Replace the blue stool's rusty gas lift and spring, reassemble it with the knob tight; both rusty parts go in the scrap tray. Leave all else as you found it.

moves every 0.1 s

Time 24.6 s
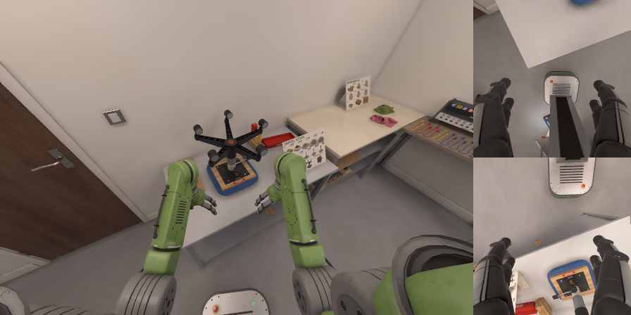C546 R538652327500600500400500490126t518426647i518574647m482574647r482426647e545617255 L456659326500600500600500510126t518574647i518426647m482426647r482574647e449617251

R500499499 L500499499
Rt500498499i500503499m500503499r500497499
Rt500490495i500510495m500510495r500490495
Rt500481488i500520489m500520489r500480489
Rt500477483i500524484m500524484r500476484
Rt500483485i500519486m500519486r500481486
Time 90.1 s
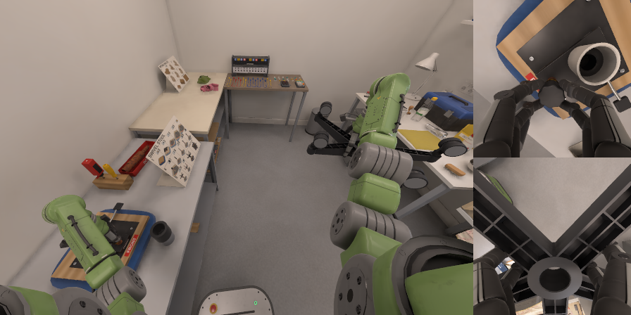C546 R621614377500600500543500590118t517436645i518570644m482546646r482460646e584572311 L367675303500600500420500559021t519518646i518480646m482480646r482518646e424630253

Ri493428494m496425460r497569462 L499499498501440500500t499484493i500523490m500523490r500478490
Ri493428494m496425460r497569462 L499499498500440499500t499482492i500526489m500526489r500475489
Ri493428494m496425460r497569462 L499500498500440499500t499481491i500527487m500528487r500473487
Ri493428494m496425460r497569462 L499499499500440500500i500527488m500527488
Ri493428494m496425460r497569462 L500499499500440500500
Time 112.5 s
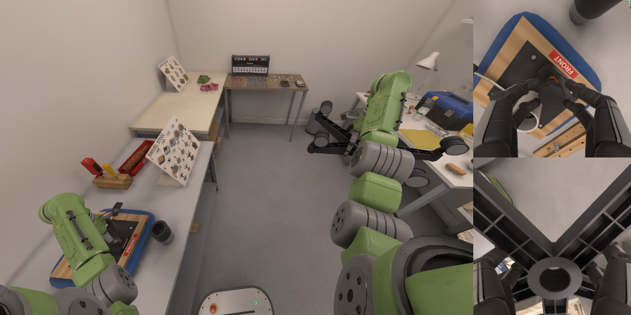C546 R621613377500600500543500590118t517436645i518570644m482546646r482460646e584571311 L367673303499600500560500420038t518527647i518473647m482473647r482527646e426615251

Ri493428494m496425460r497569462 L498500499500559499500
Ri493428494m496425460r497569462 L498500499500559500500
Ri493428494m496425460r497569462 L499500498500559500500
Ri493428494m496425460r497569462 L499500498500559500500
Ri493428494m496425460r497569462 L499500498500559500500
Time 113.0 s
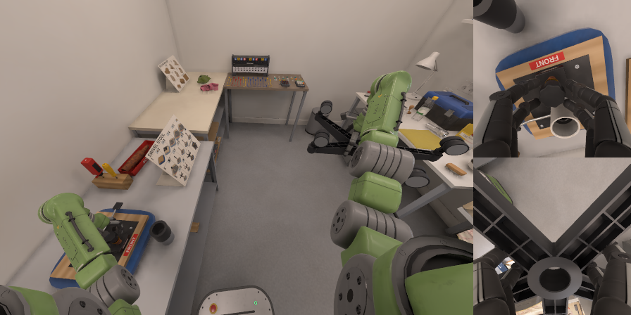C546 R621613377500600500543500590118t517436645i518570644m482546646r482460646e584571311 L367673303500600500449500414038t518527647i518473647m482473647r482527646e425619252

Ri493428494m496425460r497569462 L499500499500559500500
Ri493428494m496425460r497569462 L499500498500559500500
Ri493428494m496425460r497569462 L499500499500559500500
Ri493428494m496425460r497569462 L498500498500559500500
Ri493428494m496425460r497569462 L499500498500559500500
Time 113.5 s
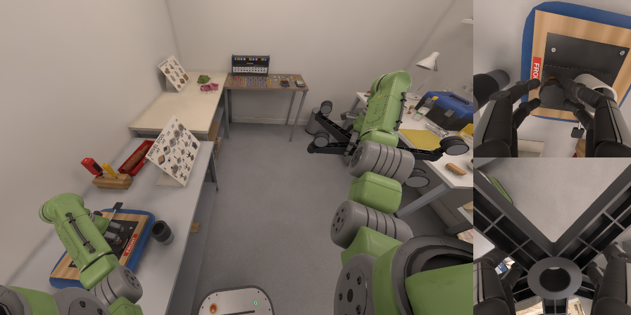C546 R621613377500600500543500590118t517436645i518570644m482546646r482460646e584571311 L367673303500600500400500505038t518527647i518473647m482473647r482527646e425623252

Ri493428494m496425460r497569462 L499500498500559499500
Ri493428494m496425460r497569462 L499500499500559499500
Ri493428494m496425460r497569462 L498500498500559500500
Ri493428494m496425460r497569462 L499500498500559500500
Ri493428494m496425460r497569462 L499500498500552500500
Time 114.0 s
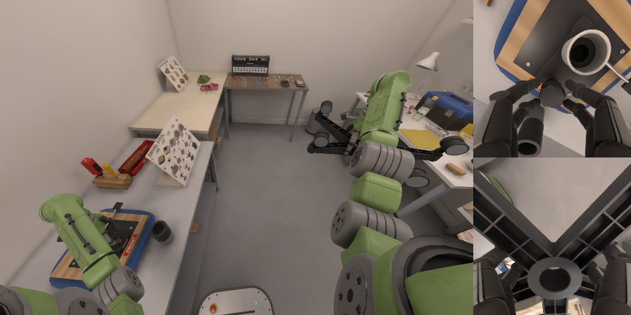C546 R621613377500600500543500590118t517436645i518570644m482546646r482460646e584571311 L367673302500600500456500590038t518527647i518473647m482473647r482527646e424627253

Ri493428494m496425460r497569462 L499500499501531500500
Ri493428494m496425460r497569462
Ri493428494m496425460r497569462
Ri493428494m496425460r497569462 Le494516505
Ri493428494m496425460r497569462
Ri493428494m496425460r497569462
Ri493428494m496425460r497569462 Lt500495500i500505500m500504500r500496500
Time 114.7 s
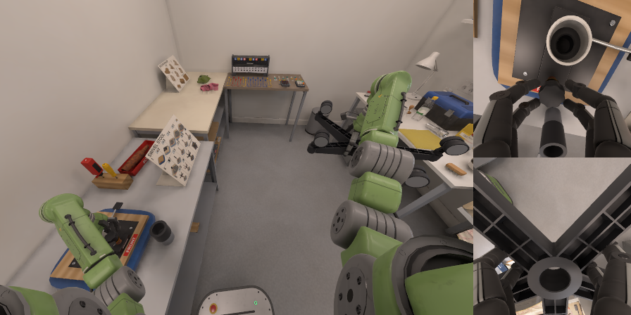C546 R621613377500600500543500590118t517436645i518570644m482546646r482460646e584571311 L367673303500600500482500598038t518527647i518473647m482473647r482527646e424629253

Ri493428494m496425460r497569462 Lt500494500i500506500m500505500r500495500
Ri493428494m496425460r497569462 Lt500494500i500506500m500505500r500495500
Ri493428494m496425460r497569462 Lt500494500i500506500m500505500r500495500
Ri493428494m496425460r497569462 Lt500499500i500501500m500505500r500495500
Ri493428494m496425460r497569462 Lm500501500r500495500
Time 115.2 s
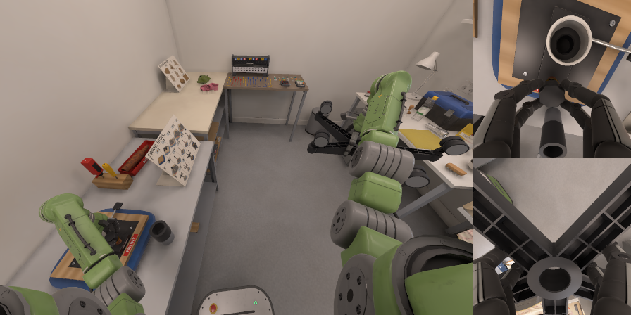C546 R621613377500600500543500590118t517436645i518570644m482546646r482460646e584571311 L367673303500600500482500598028t518522647i518478647m482478647r482520647e424629253

Ri493428494m496425460r497569462 Lt500496498i500506498m500504498r500497499
Ri493428494m496425460r497569462 Lt500489496i500514495m500512496r500490496
Ri493428494m496425460r497569462 Lt500486495i500520493m500518494r500484494
Ri493428494m496425460r497569462 Lm500517494
Ri493428494m496425460r497569462 L499499498500493500500
Ri493428494m496425460r497569462 L499499498500472500500
Ri493428494m496425460r497569462 L499499499500452500500
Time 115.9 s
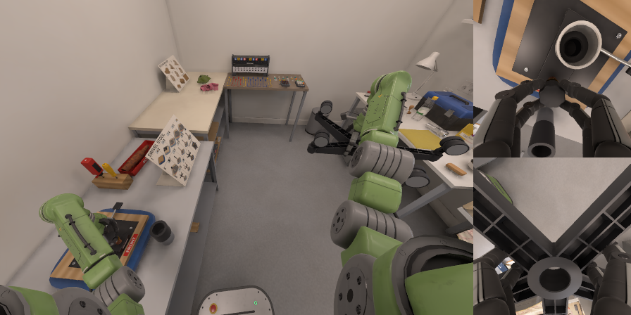C546 R621613377500600500543500590118t517436645i518570644m482546646r482460646e584571311 L368673302500600500466500594023t519519646i518481647m482481646r482519646e424628253

Ri493428494m496425460r497569462 L499499499500443500500r500484494
Ri493428494m496425460r497569462 L499499498500441500500t499486495i500520492m500518493r500482493
Ri493428494m496425460r497569462 L499499498501441500500t499484494i500523491m500520492r500480492
Ri493428494m496425460r497569462 L499499498501441500500t499483494i500524490m500522491r500478491
Ri493428494m496425460r497569462 L499499498500441500500
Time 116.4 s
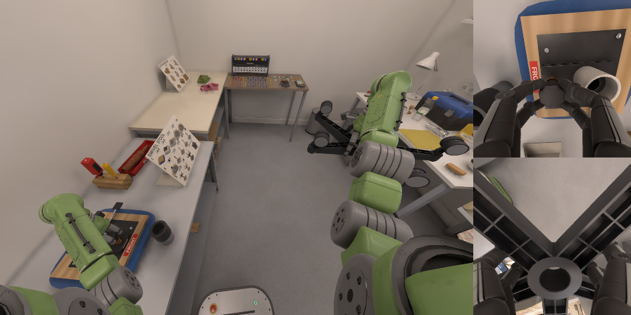C546 R621613377500600500543500590118t517436645i518570644m482546646r482460646e584571311 L368673303500600500400500506022t519519646i518481647m482481646r482519646e425623252

Ri493428494m496425460r497569462 L499499499500441499500
Ri493428494m496425460r497569462 L499499498501441500500
Ri493428494m496425460r497569462 L499499498501441500500
Ri493428494m496425460r497569462 L499499498500441500500
Ri493428494m496425460r497569462 L499499499500441500500e499493502
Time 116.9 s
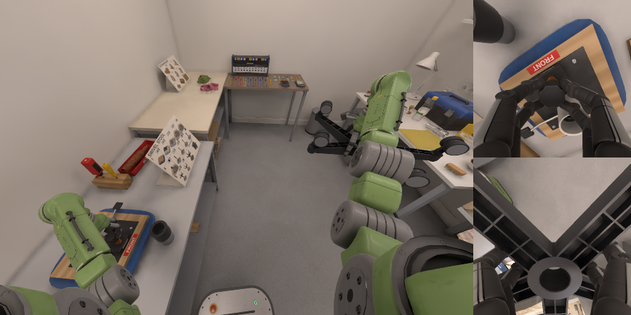C546 R621613377500600500543500590118t517436645i518570644m482546646r482460646e584571311 L367673303499600500447499415022t519519647i518481647m482481646r482519646e425618252

Ri493428494m496425460r497569462 L499499499501441500500
Ri493428494m496425460r497569462 L499499498501441500500
Ri493428494m496425460r497569462 L499499498501441500500
Ri493428494m496425460r497569462 L499499499500441500500
Ri493428494m496425460r497569462e498496502 L499499499500441500500e499498502
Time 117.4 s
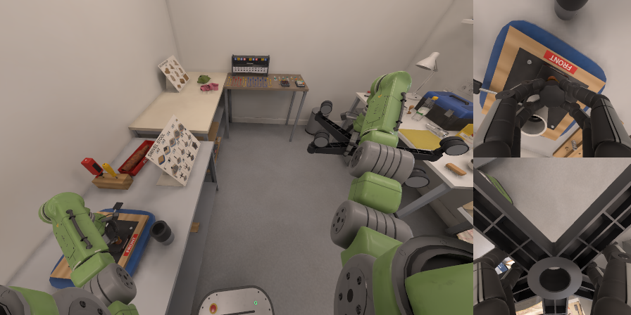C546 R621613377500600500543500590118t517436645i518570644m482546646r482460646e584571311 L367673303500600500540500408022t519519647i518481647m482481646r482519646e425613252

Ri493428494m496425460r497569462 L499499499501441500500
Ri493428494m496425460r497569462 L499499498501441500500
Ri493428494m496425460r497569462 L499499499500441500500
Ri493428494m496425460r497569462 L499499499500441500500
Ri493428494m496425460r497569462 L499499499500441500500
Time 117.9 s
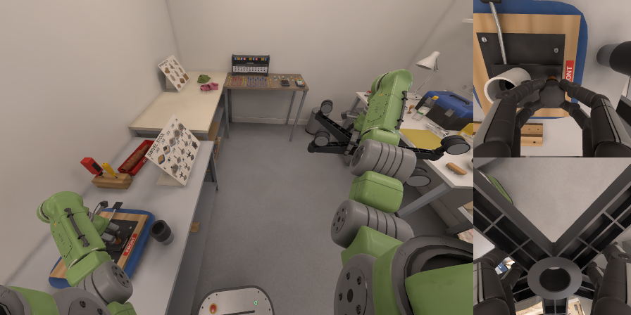C546 R621612377500600500543500590118t517436645i518570644m482546646r482460646e584570311 L367672303500600500600500502022t519519647i518481647m482481646r482519646e425609252

Ri493428494m496425460r497569462 L499499499500441500500
Ri493428494m496425460r497569462 L499499499500441501500
Ri493428494m496425460r497569462 L499499499500441501500
Ri493428494m496425460r497569462 L499499499500441500500
Ri493428494m496425460r497569462 L499499499500441500500
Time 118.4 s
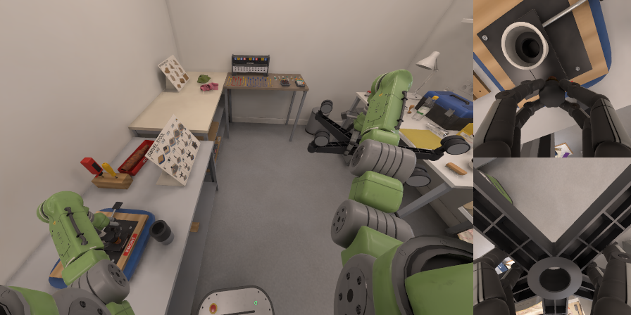C546 R621612377500600500543500590118t517436645i518570644m482546646r482460646e584570311 L367672303500600499555500583022t519518647i518481647m482481646r482518646e425605252

Ri493428494m496425460r497569462 L499499498500448500500
Ri493428494m496425460r497569462 L499499498500470500500
Ri493428494m496425460r497569462 L499500498500490500500
Ri493428494m496425460r497569462
Ri493428494m496425460r497569462
Ri493428494m496425460r497569462 Lt499489496i501516494m501514495r501486495
Ri493428494m496425460r497569462 Lt500497499i500504499m500504499r500496499
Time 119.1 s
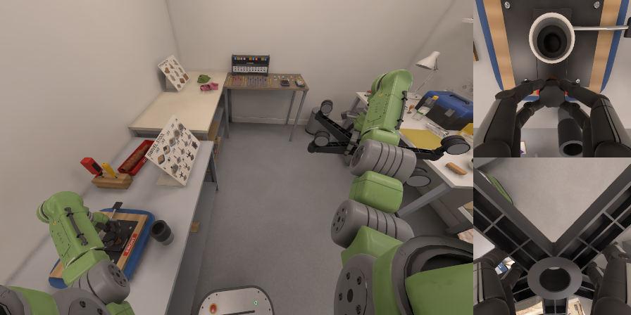C546 R621612377500600500543500590118t517436645i518570644m482546646r482460646e584570311 L367672303500600500511500599024t519519647i518480647m482480647r482519646e425606252

Ri493428494m496425460r497569462 Lt500501500i500499500m500499500r500501500
Ri493428494m496425460r497569462 Lt500501500i500499500m500499500r500501500
Ri493428494m496425460r497569462 Lt500502500i500499500m500499500r500502500
Ri493428494m496425460r497569462 Lt500502500i500498500m500498500r500502500
Ri493428494m496425460r497569462 Lt500507500i500494500m500494500r500506500
Ri493428494m496425460r497569462 Lt499507500i500493500m500493500r500507500
Ri493428494m496425460r497569462 Lt499504500i500496500m500496500r500505500
Ri493428494m496425460r497569462 Lr500502500
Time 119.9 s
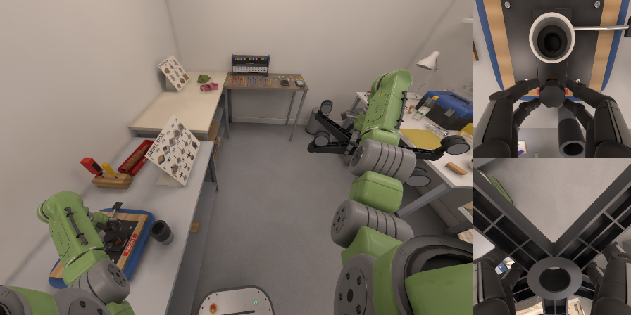C546 R621612377500600500543500590118t517436645i518570644m482546646r482460646e584570311 L367672303500600499511501599039t518528647i518472647m482473647r482527646e425605252

Ri493428494m496425460r497569462 L499499499501506500500t500499500
Ri493428494m496425460r497569462 L499499499501527500500i500501499
Ri493428494m496425460r497569462 L498500498500546500500
Ri493428494m496425460r497569462 L498500498500555500500
Ri493428494m496425460r497569462 L499500499500556499500
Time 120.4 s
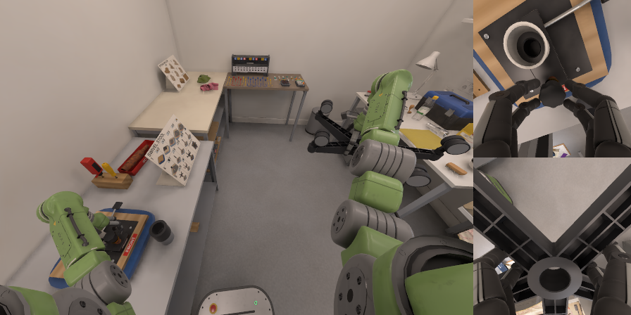C546 R621612377500600500543500590118t517436645i518570644m482546646r482460646e584570311 L367671303500600500562500579037t518527647i518473646m482473647r482528646e425608252

Ri493428494m496425460r497569462 L499500498500556499500
Ri493428494m496425460r497569462 L499500498500557500500
Ri493428494m496425460r497569462 L499500498500556500500
Ri493428494m496425460r497569462 L499500499500556500500
Ri493428494m496425460r497569462 L499500499500556499500
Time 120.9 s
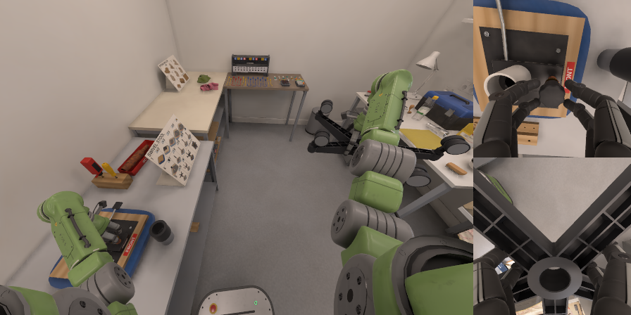C546 R621612377500600500543500590118t517436645i518570644m482546646r482460646e584570311 L367672303499600499599500488037t518527647i518473646m482473647r482528646e425611252

Ri493428494m496425460r497569462 L498500498500557499500
Ri493428494m496425460r497569462 L498500498500556500500
Ri493428494m496425460r497569462 L499500498501549500500
Ri493428494m496425460r497569462 L499500498500529499500
Ri493428494m496425460r497569462 L499500498500510499500
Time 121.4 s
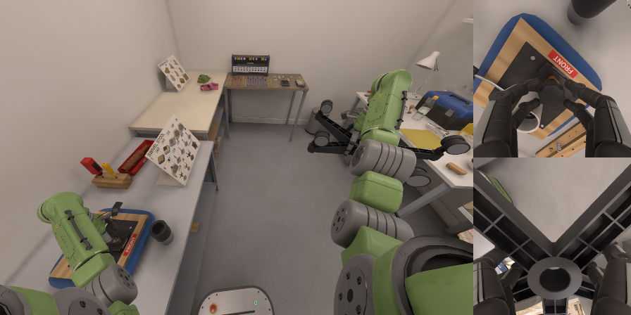C546 R621612377500600500543500590118t517436645i518570644m482546646r482460646e584570311 L367672302500600500556500417037t518527647i518473646m482473647r482528646e425615252

Ri493428494m496425460r497569462
Ri493428494m496425460r497569462
Ri493428494m496425460r497569462 Lt500495500i500503500m500504500r500496500
Ri493428494m496425460r497569462 Lt500494500i500504500m500505500r500495500
Ri493428494m496425460r497569462 Lt500494500i500504500m500505500
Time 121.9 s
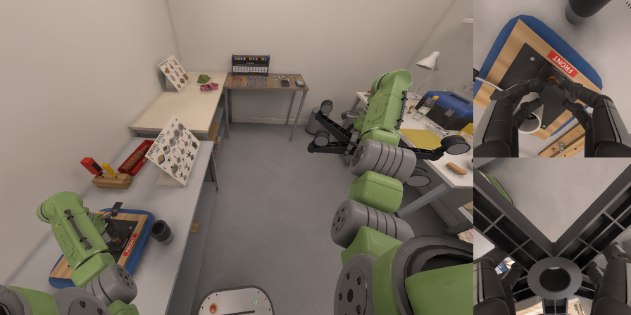C546 R621612377500600500543500590118t517436645i518570644m482546646r482460646e584570311 L367671303500600500555500416030t518522647i518476646m482476647r482524646e425615252

Ri493428494m496425460r497569462 Lt500494500i500504500m500505500r500495500
Ri493428494m496425460r497569462 Lt500497500i500504500m500505500r500495500
Ri493428494m496425460r497569462 Lt500500499i500504500m500501499r500495500
Ri493428494m496425460r497569462 Lt500497499i500501500m500503499r500498500
Ri493428494m496425460r497569462 Lt500490497i500510497m500512496r500490496
Ri493428494m496425460r497569462 Lt500484494i500518493m500521492r500481492
Ri493428494m496425460r497569462 Lt500482493i500522491m500524490r500477490
Ri493428494m496425460r497569462 L498500499500494500500
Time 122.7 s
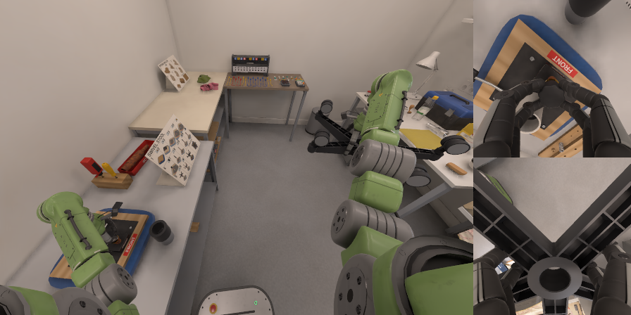C546 R621612377500600500543500590118t517436645i518570644m482546646r482460646e584570311 L368672303500600500555500417021t519518646i518481646m482480646r482519646e425615252

Ri493428494m496425460r497569462 L498499499500473500500
Ri493428494m496425460r497569462 L499499499500453500500e500496501
Ri493428494m496425460r497569462 L499499499500445501500m500522491
Ri493428494m496425460r497569462 L498499499500444501500
Ri493428494m496425460r497569462 L498499498501444500500
